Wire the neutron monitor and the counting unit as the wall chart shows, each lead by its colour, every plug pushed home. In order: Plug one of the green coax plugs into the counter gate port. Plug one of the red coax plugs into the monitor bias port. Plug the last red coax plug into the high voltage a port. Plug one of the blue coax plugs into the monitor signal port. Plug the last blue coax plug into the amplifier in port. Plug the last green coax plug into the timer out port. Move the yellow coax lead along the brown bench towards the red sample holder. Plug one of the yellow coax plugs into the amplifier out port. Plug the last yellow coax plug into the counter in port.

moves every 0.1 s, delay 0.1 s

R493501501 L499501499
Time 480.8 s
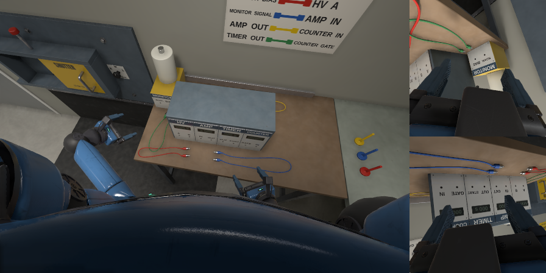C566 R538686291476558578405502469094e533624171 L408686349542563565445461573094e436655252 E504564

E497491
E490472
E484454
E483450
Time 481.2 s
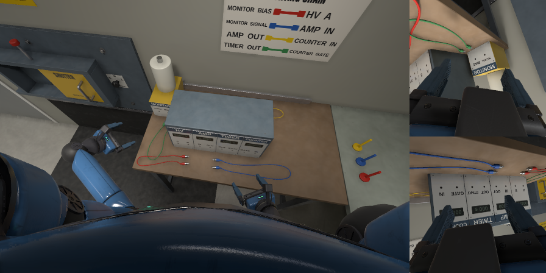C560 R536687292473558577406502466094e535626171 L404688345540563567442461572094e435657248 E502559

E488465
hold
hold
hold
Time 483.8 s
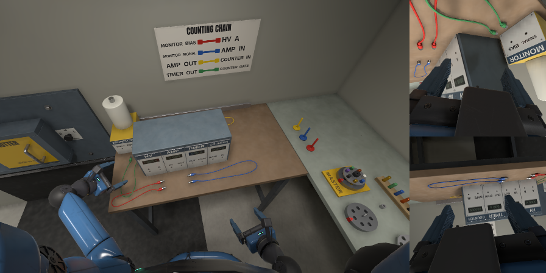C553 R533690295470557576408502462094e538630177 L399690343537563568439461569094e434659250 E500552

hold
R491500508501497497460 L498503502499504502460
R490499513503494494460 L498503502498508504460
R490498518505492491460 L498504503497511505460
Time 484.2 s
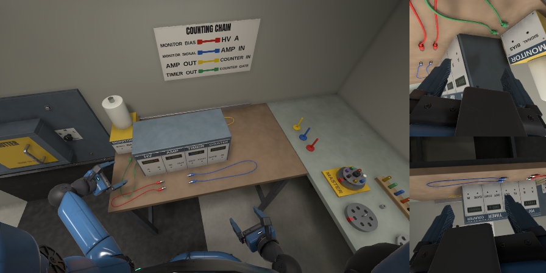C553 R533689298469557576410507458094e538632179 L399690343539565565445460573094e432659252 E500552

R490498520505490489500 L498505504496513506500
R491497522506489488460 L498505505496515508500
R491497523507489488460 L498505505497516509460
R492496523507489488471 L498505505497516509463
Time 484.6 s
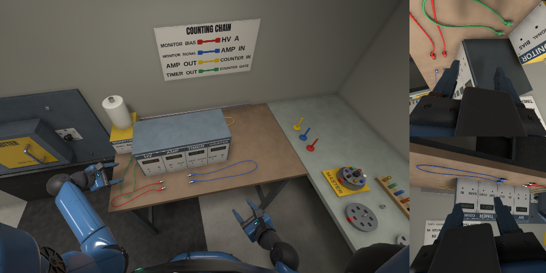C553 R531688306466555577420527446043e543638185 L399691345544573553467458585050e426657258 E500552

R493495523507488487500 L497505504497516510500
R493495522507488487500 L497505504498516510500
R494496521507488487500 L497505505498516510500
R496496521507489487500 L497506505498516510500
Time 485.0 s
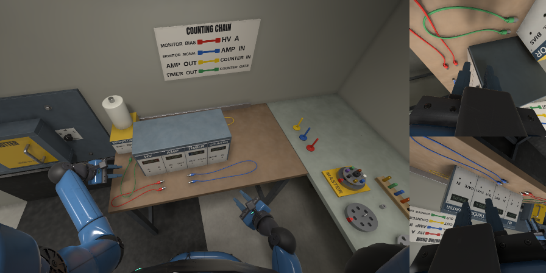C553 R530685317463553576442550436028e543644193 L398693347543582538499459591028e422656264 E500552

R497495521507489487500 L496506505499516510500
R499494521507490486500 L496506506500516510500
R501494521507490486500 L496506506500516510500
R502494521507490486500 L496506506501515511500
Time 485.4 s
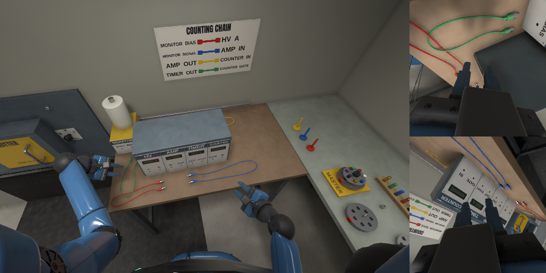C553 R531682324462553576462566435028e543649201 L397694348539588529525460588028e420654269 E500552

R504494521507491485500 L496507506502515511500
R507494521506491485500 L496507506502516510500
R509494521506491485500 L496506507502516510500
R511494520507492485500 L496507508503515510500
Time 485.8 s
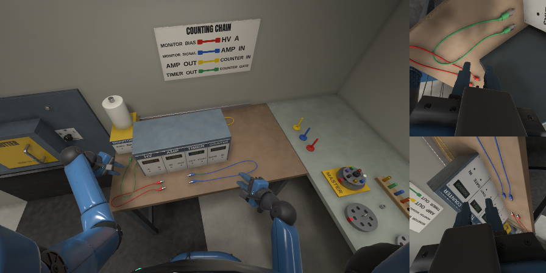C553 R536679334463553576491579440028e542653211 L396697351529593523554464576028e420653272 E500552

R513494519506492484500 L496507508504515510500
R515494518505492484500 L496507508504515510500
R517494518505492484500 L496507508504516509500
R519494517505493483500 L496507509505516509500
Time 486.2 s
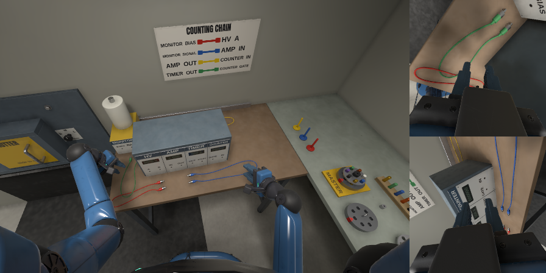C553 R542676341466555576514583446028e542656220 L395699353522595523573468560028e421653274 E500552

R521494515505493483500 L495507510506515509500
R521495513504493483500 L496507510506515508500
R521495512503493483500 L496506511506516508500
R521496511503492483500 L496506511507516508500
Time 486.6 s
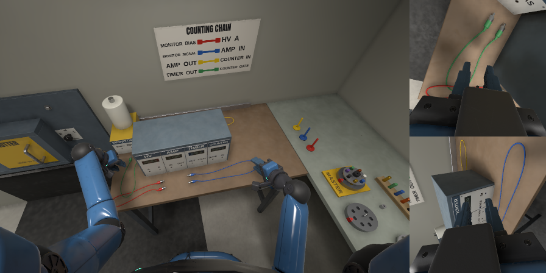C553 R554673346473558577545578456028e543658228 L393701358515595528591475535028e422653274 E500552

R521496510502491483500 L496506512508515508500
R521497508502491483500 L498506512508515507500
R521497506501492483500 L499505513507516507500
R521498504500492484500 L500504513508516507500
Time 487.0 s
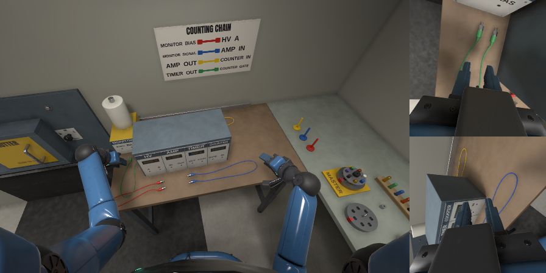C553 R564671349479563575569564466028e544659236 L393702363512592536598483509028e423653274 E500552

R520498502500491484500 L501503514508515506500
R520500500499490484500 L504503515508515505500
R520501499499490484500 L506502516509516505500
R519502498498490484500 L508503515509516505500
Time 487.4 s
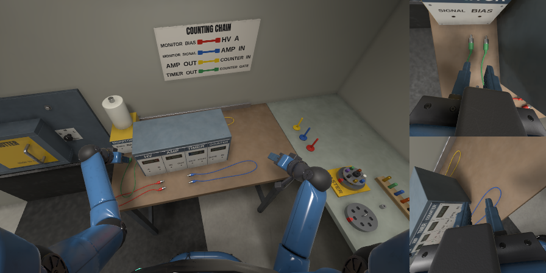C553 R572670348482567572585548476028e546659241 L395703368514589544599491487028e423653274 E500552

R517503495497489485500 L509504515508515505500
R514505493496488485500 L509507514507513504500
R513506491496488486500 L508511512506511502500
R510508489495487487500 L505517508504507501500
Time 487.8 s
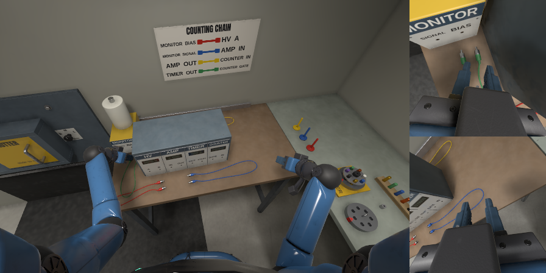C553 R579672345486574565596526491028e548659245 L400705374519585550594499466028e423653275 E500552

R507510487495487488500 L501520504502503500500
R504511486495487489500 L500514502500501500500
R502510486494486490500
R501508488494487491500 L499502501500500500500
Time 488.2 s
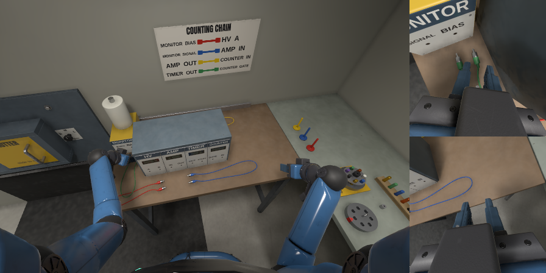C553 R582676337486582555599508513028e548659245 L401710374520584551593500463028e423652276 E500552

R500507491496488492500
R499506493497490494500
R498505495497493496500 L498503502
hold
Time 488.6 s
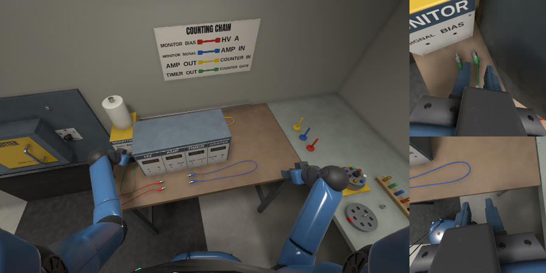C553 R582678334486586550597501525028e548659245 L401710374520584551593500463028e423652275 E500552

hold
R499501501
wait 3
R498501502 L498503502
R497502503 L498504503
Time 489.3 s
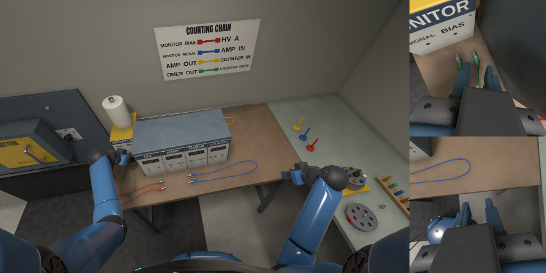C553 R582678334486586549597501525028e548659245 L400710374520584551593500463028e423652276 E500552

L498504503
hold
hold
hold
L500512506500501500500
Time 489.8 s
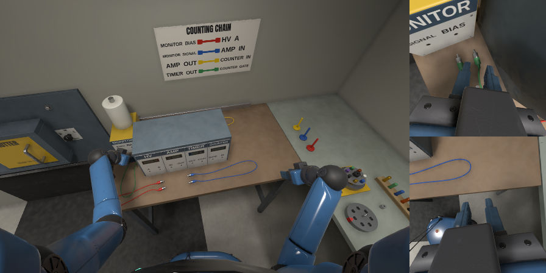C553 R582679334486586549597501525028e548659245 L400710375520584551593500463028e423652276 E500552

L502521511
L503523512500501500500
L503521512500501500500
L502517510500501500500
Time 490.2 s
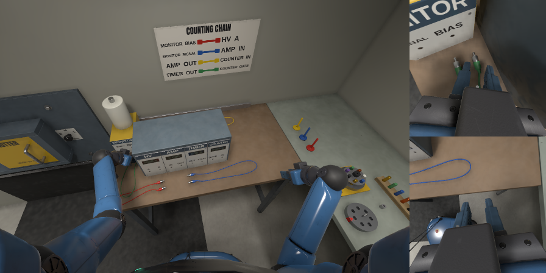C553 R582679334486586549597501525028e548659245 L402717379521584551592500462028e421649281 E500552

L501513507500501500500
hold
hold
hold
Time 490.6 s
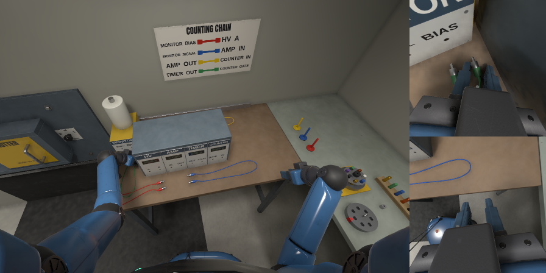C553 R582679334486586549597501525028e548659245 L403721381521584550592500461028e421648284 E500552

L499503502499500500473
hold
hold
hold
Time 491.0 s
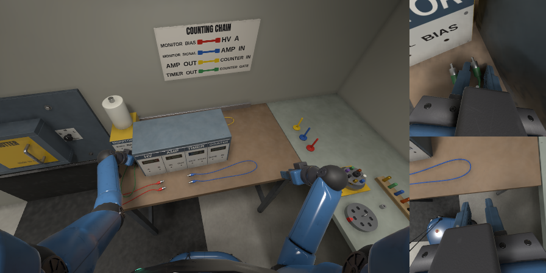C553 R582679334486586549597501525028e548659245 L403721381521584550592500461016e421648284 E500552

hold
hold
hold
hold
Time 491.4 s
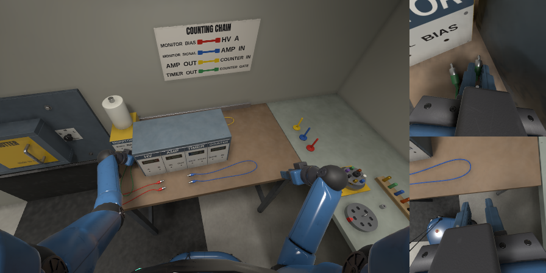C553 R582679334486586549597501525028e548659245 L403721381521584550592500461013e421648284 E500552

hold
hold
L498504502
hold
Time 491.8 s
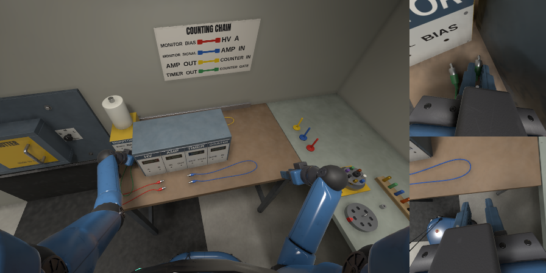C553 R582679334486586549597501525028e548659245 L403721381521584550592500461013e420648284 E500552

hold
hold
hold
hold
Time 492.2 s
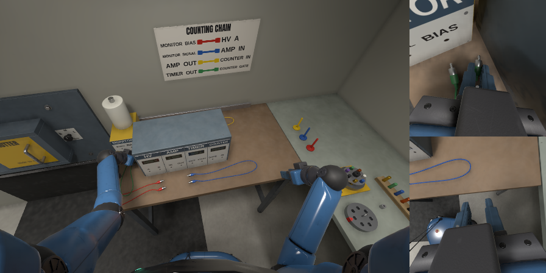C553 R582679334486586549597501525028e548659245 L402721381521584550592500461013e420648284 E500552

hold
hold
hold
hold
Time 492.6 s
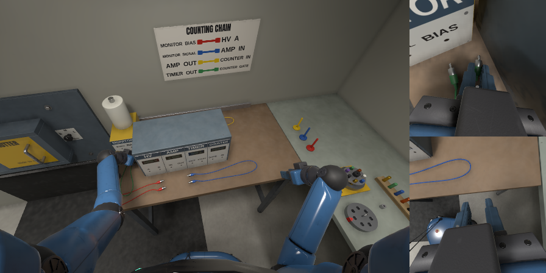C553 R582679334486586549597501525028e548659245 L402721381521584550592500461013e420648284 E500552

hold
L498502502
L498497502
L498488501
L498480499501500499500
L497472495
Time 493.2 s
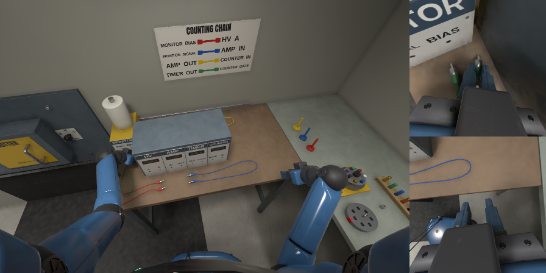C553 R582679334486586549597501525028e548659245 L402715380521584550592500461013e421649281 E500552

L496466490502500499500
L495462485503500498500
L496462480505501497500
L495462475507501497500
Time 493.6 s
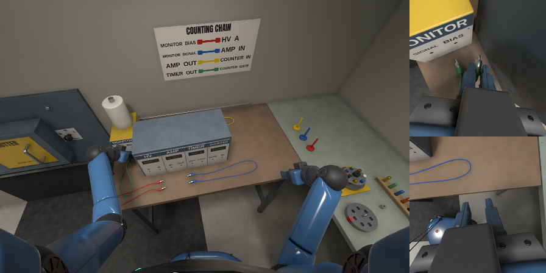C553 R582679334486586549597501525028e548659245 L401698373523581554592500461013e424654273 E500552

L495462471508500496500
L496462467510500495500
L496463465511501495500
L496463465511501495500
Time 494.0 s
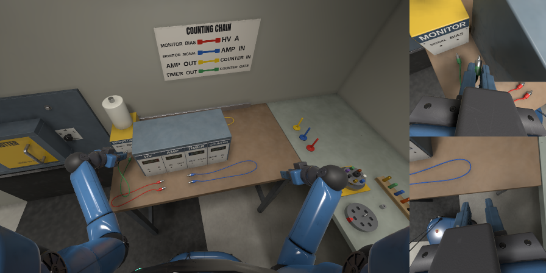C553 R582679334486586549597501525028e548659245 L399683360527572564592500461013e428658259 E500552

L496463465511501495500
L496463465511501495500
L496463465511501495500
L496463465511501494500
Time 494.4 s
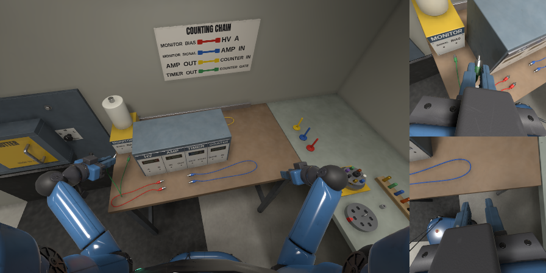C553 R582679334486586549597501525028e548659245 L398665344532558575592500460013e433659250 E500552

L497462465511501494500
L498461465512502495500
L499462465512502495500
L500461465512501494500
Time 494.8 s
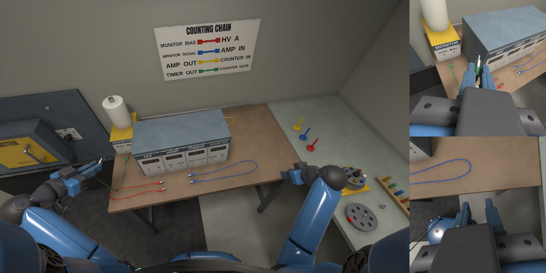C553 R582679334486586549597501525028e548659245 L397647327537542583591501459013e436659246 E500552

L501461466512501494500
L502461470511501494500
L502460474511501494500
L502461479511502495500
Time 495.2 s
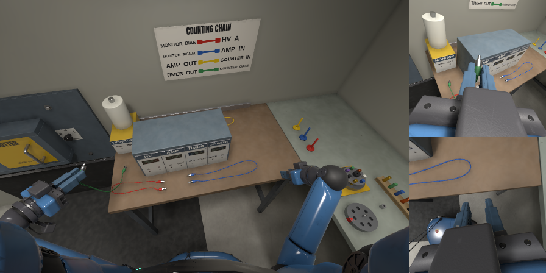C553 R582679334486586549597501525028e548659245 L399627311541523589591500458013e437659245 E500552

L501462485509502496500
L500466493507502497500
L499472501506502497500
L498480510504502498500
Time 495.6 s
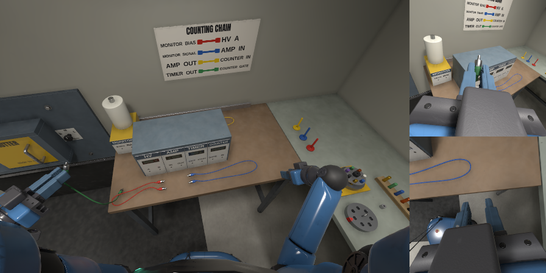C553 R582679334486586549597501525028e548659245 L400612307544511589590500456013e431659246 E500552

L497486517502503499500
L497491524501504499500
L497495528500504500500
L496496532499505500500
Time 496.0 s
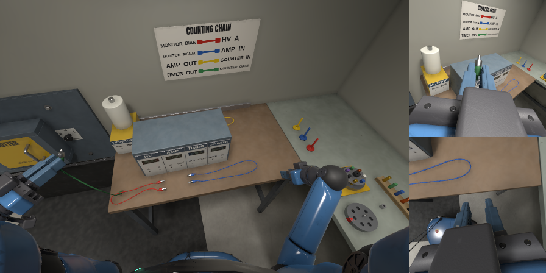C553 R582679334486586549597501525028e548659245 L400607316549509587587500451013e423658249 E500552

L496496534498505501500
L497496534498505501500
L497496533498506501500
L497496530498506501500
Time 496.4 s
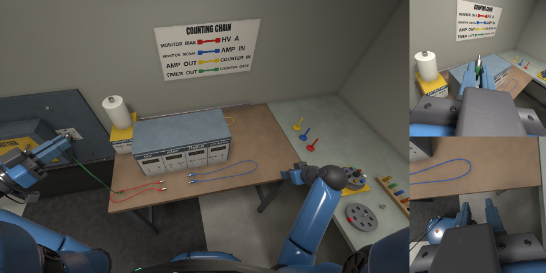C553 R582679334486586549597501525028e548659245 L399604329556512582583500444013e413655258 E500552

L498496525498505501500
L498495520498504502500
L499492515498504502500
L499489510499504501500
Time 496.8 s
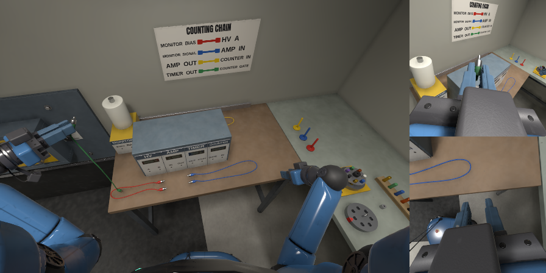C553 R582679334486586549597501525028e548659245 L399601339562516576577500437013e406650266 E500552

L499487507499503500500
L499487504499502500500
L499489502500502501500
L499493502
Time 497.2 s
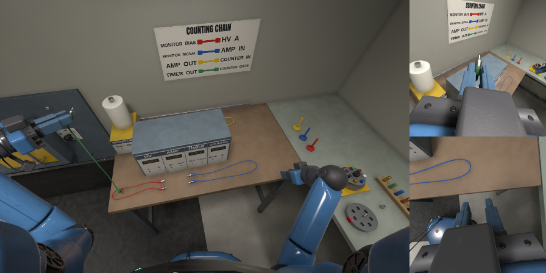C553 R582679334486586549597501525028e548659245 L400595340565517574575500434013e401647270 E500552

L498496502
hold
hold
hold
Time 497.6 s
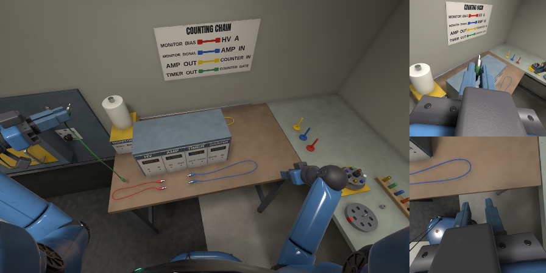C553 R582679334486586549597501525028e548659245 L400593341565517574575500433013e400646271 E500552

hold
hold
L498501501
hold
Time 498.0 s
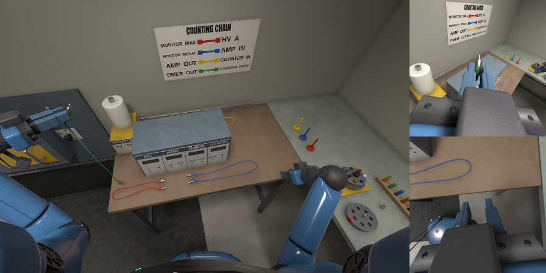C553 R582679334486586549597501525028e548659245 L399593340565517574575500434013e400646271 E500552

L498501502
hold
hold
hold
